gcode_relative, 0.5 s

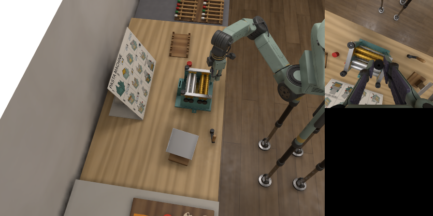R 628 29 227, 0 -1 -100, -38 92 -1, 23. Base. Camera 704 968 1387, 11 -52 -85, -99 -17 -2

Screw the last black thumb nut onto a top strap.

G91 G1 X4.2 Y48.3 Z-40.8 A0.0 B0.2 C26.1 S0.2
